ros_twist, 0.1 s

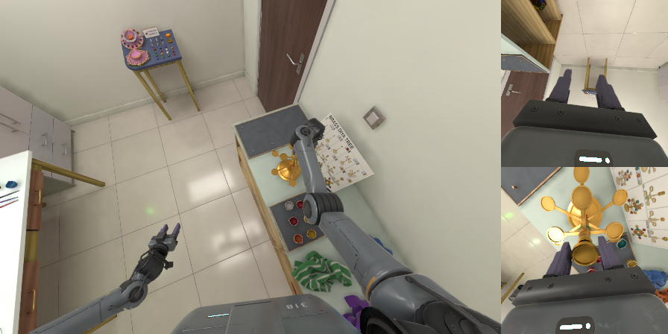R 583 -305 286, 0 0 -100, -7 -100 0, 50. L 273 361 240, 67 0 -74, 0 100 0, 47. Base. Head -6 69. Camera 216 -6 1078, 36 -4 -93, -10 -99 0

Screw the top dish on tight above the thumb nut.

right_twist: {linear: {x: 0.000, y: 0.000, z: 0.004}, angular: {x: 0.00, y: 0.00, z: 0.00}}
right_gripper: {position: 0.060}
left_twist: {linear: {x: 0.000, y: 0.000, z: 0.000}, angular: {x: 0.00, y: 0.00, z: 0.00}}
left_gripper: {position: 0.047}
cmd_vel: {linear: {x: 0.000, y: 0.000}, angular: {z: 0.00}}
head: {pan: 0.00, tilt: 0.00}
